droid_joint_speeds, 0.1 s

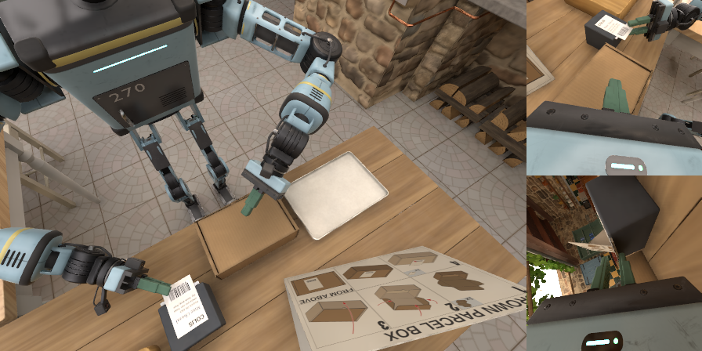R joints 87 57 -101 98 -95 -20 85, 582 -196 865, 72 67 -18, -24 0 -97, 17. L joints 89 46 -78 104 -88 37 -25, 535 66 926, 26 -77 -58, -95 -31 -1, 0. Torso joints 429. Camera 747 -5 1508, -42 24 -88, 53 85 -2

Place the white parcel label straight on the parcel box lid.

[0.00, 0.02, 0.01, 0.03, 0.02, 0.01, -0.03, 0.93, 0.00, 0.00, 0.00, 0.00, 0.00, 0.00, 0.00, 1.00, 0.000]
